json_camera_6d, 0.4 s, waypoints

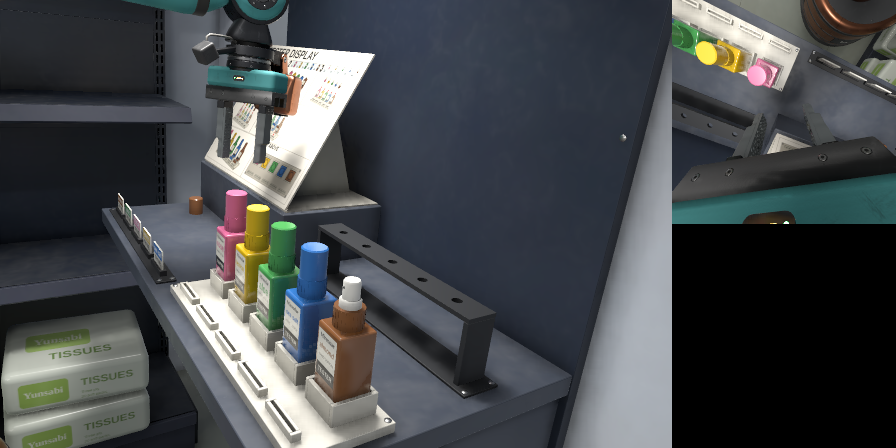R -142 -108 808, -12 97 20, -92 -19 34, 52. Camera 1165, 9 -95 -31
{"arm": {"position": [-0.142, -0.108, 0.808], "rotation": [-0.366, 0.148, -0.919, -0.923, -0.185, 0.337], "gripper": 0.052}}

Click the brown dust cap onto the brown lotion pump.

{"arm": {"position": [-0.195, -0.101, 0.923], "rotation": [0.417, 0.172, -0.892, -0.909, 0.051, -0.415], "gripper": 0.052}}
